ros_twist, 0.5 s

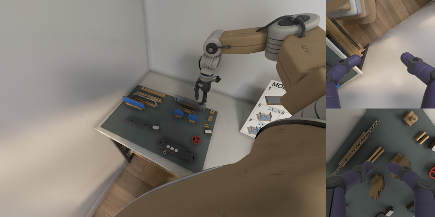R 382 -454 122, -4 3 -100, -96 29 5, 20, tips 0 -18 146, 0 18 147. L 180 296 503, 0 1 -100, 4 100 1, 60, tips 0 39 146, 0 -38 146. Base. Head -31 52. Camera 80 -41 650, 53 -32 -78, -52 -85 0

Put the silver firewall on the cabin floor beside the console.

right_twist: {linear: {x: 0.115, y: -0.019, z: -0.045}, angular: {x: 0.01, y: 0.06, z: -1.26}}
right_gripper: {position: 0.020}
right_thumb: {thumb_x: 0.000, thumb_y: 0.000, thumb_z: 0.000}
right_index: {index_x: 0.000, index_y: 0.000, index_z: 0.000}
left_twist: {linear: {x: 0.000, y: 0.000, z: 0.000}, angular: {x: 0.00, y: 0.00, z: 0.00}}
left_gripper: {position: 0.060}
left_thumb: {thumb_x: 0.000, thumb_y: 0.000, thumb_z: 0.000}
left_index: {index_x: 0.000, index_y: 0.000, index_z: 0.000}
cmd_vel: {linear: {x: 0.000, y: 0.000}, angular: {z: 0.000}}
head: {pan: 0.00, tilt: 0.00}
